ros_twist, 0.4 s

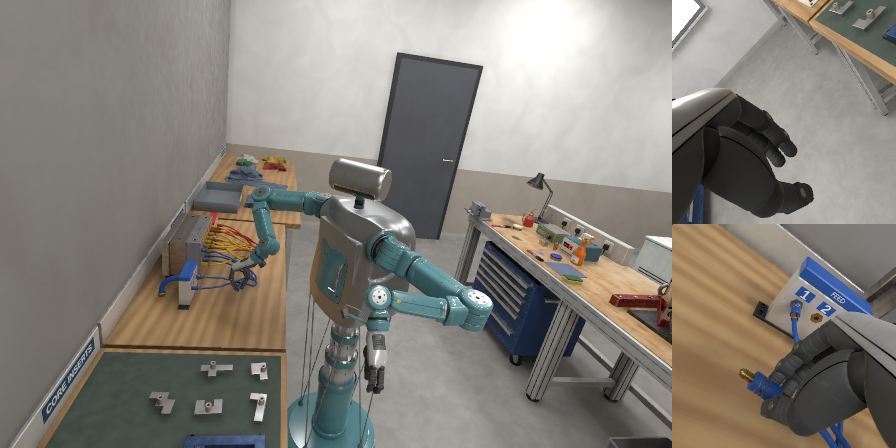R 395 -261 108, 6 7 -100, 82 -57 1, 10, tips 15 34 124, 21 59 126, 5 58 125. L 275 505 237, -1 -1 -100, -34 -94 1, 29, tips 15 -25 125, 21 -68 125, 4 -69 125. Base. Camera 848 1119 989, -50 -78 -36, -86 49 14

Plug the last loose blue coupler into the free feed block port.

right_twist: {linear: {x: 0.018, y: -0.053, z: 0.202}, angular: {x: 0.05, y: 0.01, z: -0.89}}
right_gripper: {position: 0.000}
right_thumb: {thumb_x: 0.000, thumb_y: 0.000, thumb_z: 0.000}
right_index: {index_x: 0.000, index_y: 0.000, index_z: 0.000}
right_middle: {middle_x: 0.000, middle_y: 0.000, middle_z: 0.000}
left_twist: {linear: {x: 0.000, y: 0.000, z: 0.000}, angular: {x: 0.00, y: 0.00, z: 0.00}}
left_gripper: {position: 0.028}
left_thumb: {thumb_x: 0.000, thumb_y: 0.000, thumb_z: 0.000}
left_index: {index_x: 0.000, index_y: 0.000, index_z: 0.000}
left_middle: {middle_x: 0.000, middle_y: 0.000, middle_z: 0.000}
cmd_vel: {linear: {x: 0.000, y: 0.000}, angular: {z: 0.000}}
